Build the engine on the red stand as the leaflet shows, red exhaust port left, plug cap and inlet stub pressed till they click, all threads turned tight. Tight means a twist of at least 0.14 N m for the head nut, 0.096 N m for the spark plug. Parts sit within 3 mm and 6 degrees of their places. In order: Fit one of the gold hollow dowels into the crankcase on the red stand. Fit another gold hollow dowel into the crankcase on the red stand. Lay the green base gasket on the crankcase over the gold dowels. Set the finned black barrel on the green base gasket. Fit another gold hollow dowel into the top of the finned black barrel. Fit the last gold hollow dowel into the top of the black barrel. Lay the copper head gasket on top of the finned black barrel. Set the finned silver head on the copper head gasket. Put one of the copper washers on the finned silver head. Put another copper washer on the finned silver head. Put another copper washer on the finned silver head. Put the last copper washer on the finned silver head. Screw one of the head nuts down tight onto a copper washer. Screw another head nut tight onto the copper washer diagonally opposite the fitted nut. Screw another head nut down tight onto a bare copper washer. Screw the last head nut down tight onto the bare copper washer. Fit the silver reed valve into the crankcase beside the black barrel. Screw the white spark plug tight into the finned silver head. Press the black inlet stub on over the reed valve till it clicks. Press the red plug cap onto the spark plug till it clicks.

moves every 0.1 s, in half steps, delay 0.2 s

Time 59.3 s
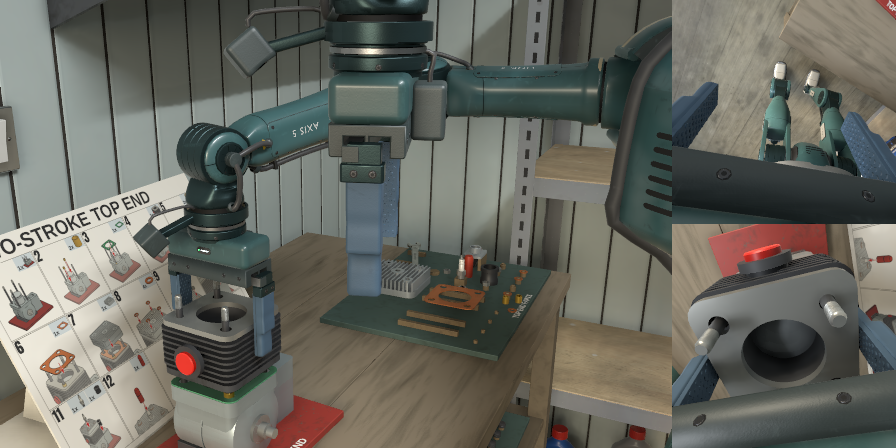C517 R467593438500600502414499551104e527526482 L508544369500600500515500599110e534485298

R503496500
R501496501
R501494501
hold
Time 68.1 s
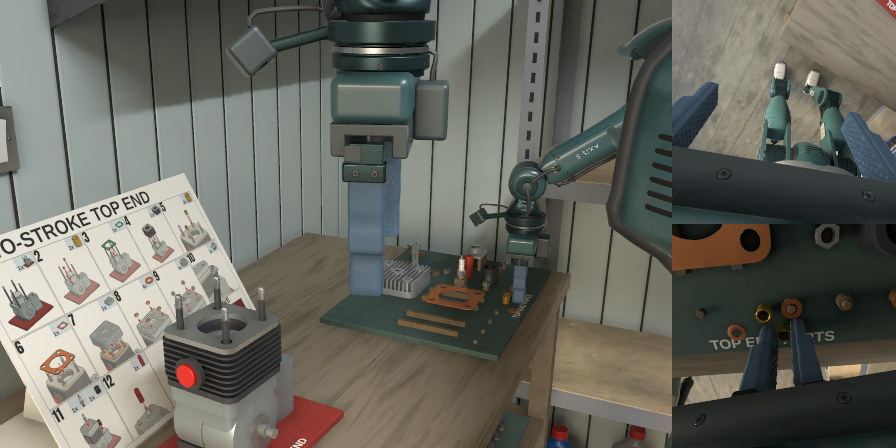C517 R583627547501600501533499594011e640529524 L508544368500600500515500599110e534486298

hold
R500500500500500500497
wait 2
R500482500e510506493
R496466498
R479460490
R461464479500502500500
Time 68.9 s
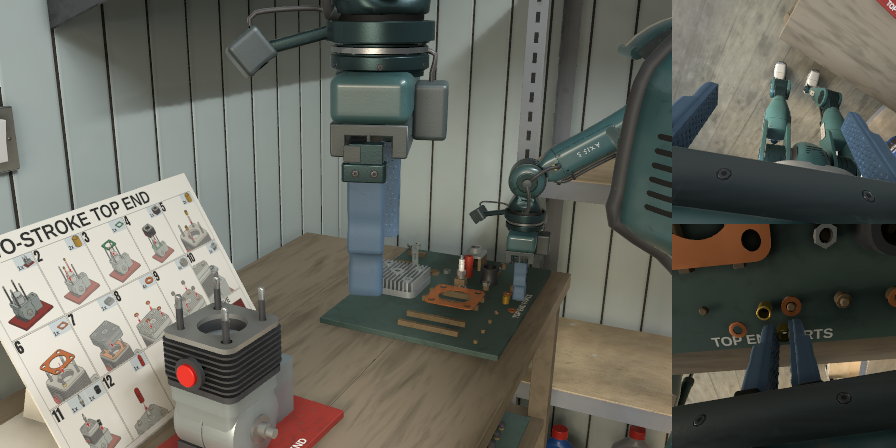C517 R583625546501600500533499594011e641529523 L508544369500600500515500599110e534486298

R439464467
R423462460500502500500
R409456454500504500500e444502528
R402452450e434506530
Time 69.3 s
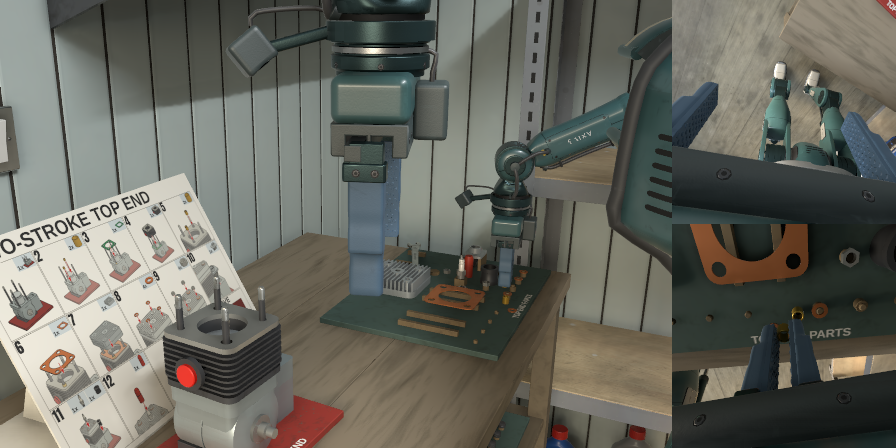C517 R573616541501600501534499594011e639529524 L508544368500600500515500599110e534486298

R399452447499504499500
R402452444499504499500
R404452440499504501500
R405454435499504501500
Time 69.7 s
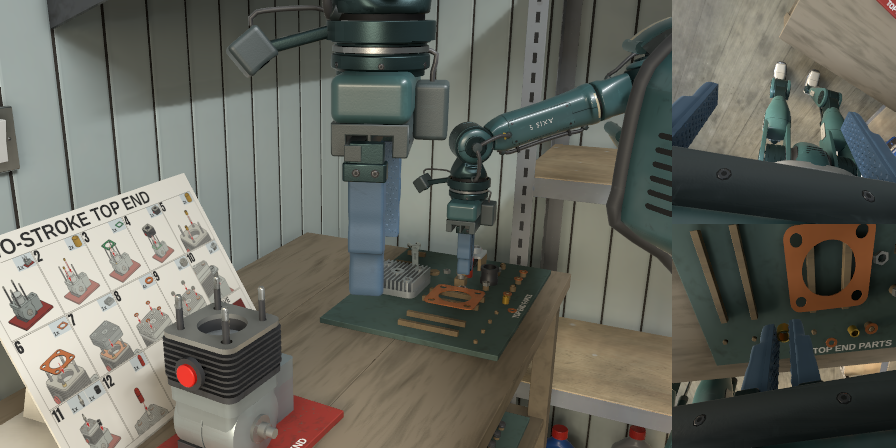C517 R555608532501600501536499593011e625529531 L508544368499600500515500599110e534485298

R410454431500504500500
R411456427500504500500
R414458422500504500500
R419458417500504500500e396472489
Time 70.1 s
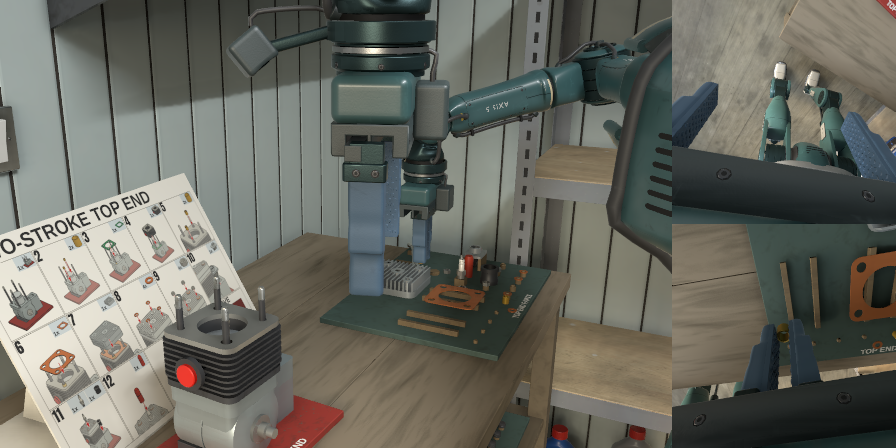C517 R535597519501600501539499592011e605526535 L508544368499600500515500599110e534485298

R421458415
R426460410500504500500
R430462406
R434464402497504500500
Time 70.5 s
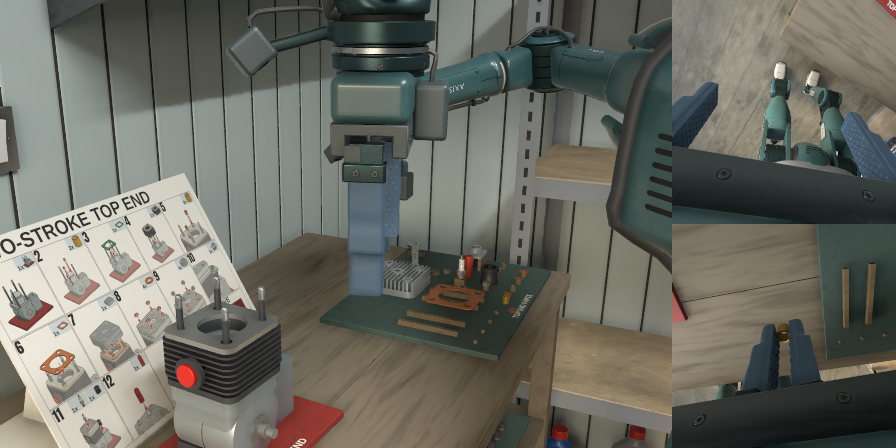C517 R515587499501600501542499591011e583521533 L508544368499600500515500599110e534485298

R437466399499504501500
R439466398500504500500
R440466397500504500500e412474434
R440466397500504500500
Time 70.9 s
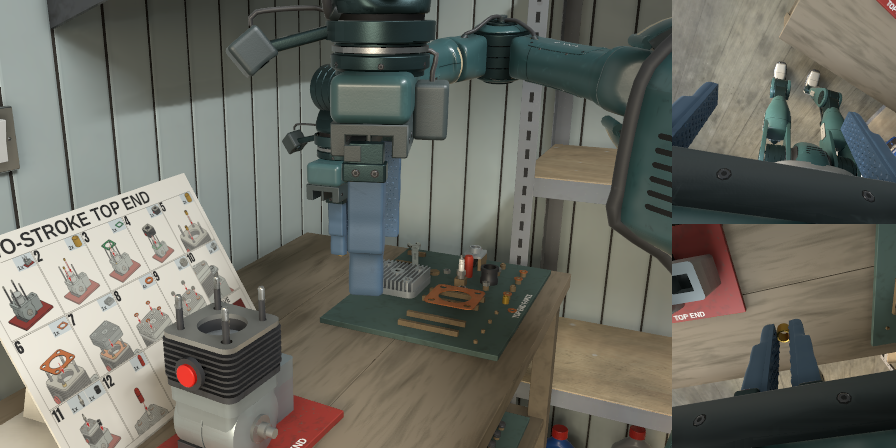C517 R501579478501600501545499589011e562516524 L508544368499600500515500599110e534485298

R440466397
R440468397500504500500
R442468398
R440468400499504501500
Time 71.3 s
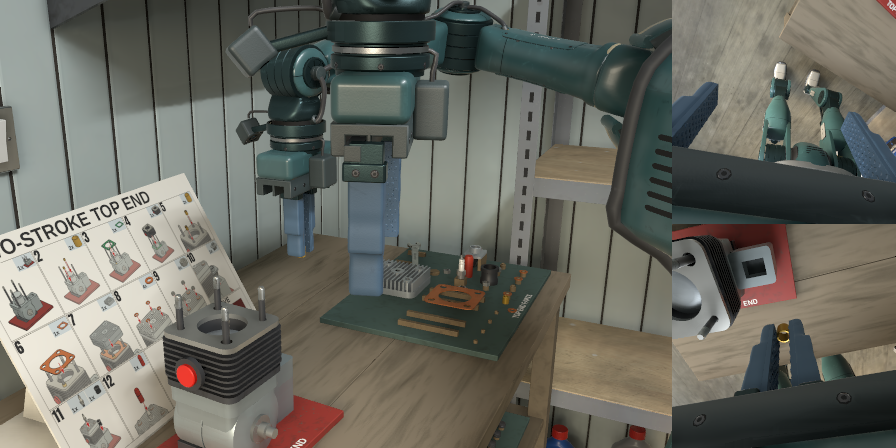C517 R488572456502600501547498588011e544512508 L508544368499600500515500599110e534486298

R444472404499504501500
R450484412
R462510434501502501500
R474534456
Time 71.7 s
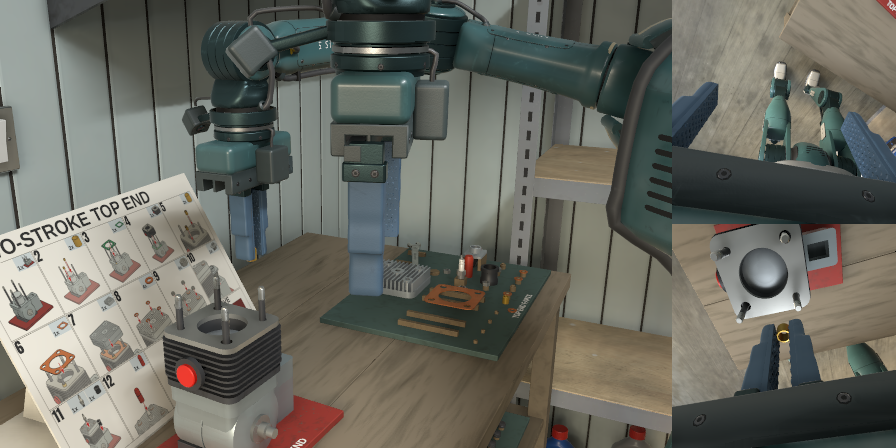C517 R475566435502600501550499587011e531510488 L508544368499600500515500599110e534486298

R485542478
R494536494499500501500
R499520499
hold
